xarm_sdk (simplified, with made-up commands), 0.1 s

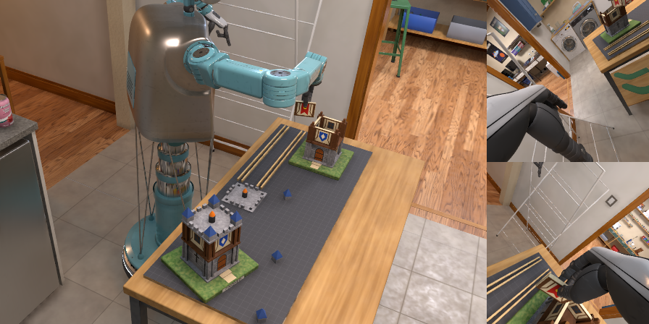R 442 -221 237, 0 0 -100, 55 83 0, 3, tips 14 38 125, 25 55 126, 6 57 125. L 288 392 234, 0 0 -100, -92 39 0, 64, tips 15 8 124, 15 -100 126, 6 -43 74. Base. Camera -339 -1626 1059, 30 76 -57, 94 -32 7
right.set_servo_cartesian([441.8, -220.9, 236.7, 179.9, 0.0, 146.6])
right.set_gripper_position(28)
right.move_thumb(14.3, 37.9, 124.9)
right.move_index(24.8, 54.7, 126.1)
right.move_middle(6.3, 57.4, 125.4)
left.set_servo_cartesian([288.4, 391.5, 233.9, 179.9, -0.1, -112.9])
left.set_gripper_position(569)
left.move_thumb(14.6, 7.8, 124.3)
left.move_index(14.8, -99.5, 125.6)
left.move_middle(6.0, -43.4, 74.3)
base.move(0.0, 0.0, 0.0)

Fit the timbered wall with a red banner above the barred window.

right.set_servo_cartesian([457.3, -234.3, 245.7, 179.9, 0.0, 131.6])
right.set_gripper_position(0)
right.move_thumb(17.0, 51.8, 120.2)
right.move_index(22.6, 46.7, 123.1)
right.move_middle(5.6, 52.0, 122.8)
left.set_servo_cartesian([288.3, 391.6, 233.8, 179.9, 0.0, -112.9])
left.set_gripper_position(568)
left.move_thumb(14.7, 6.9, 124.3)
left.move_index(14.7, -101.1, 125.5)
left.move_middle(6.0, -43.4, 74.5)
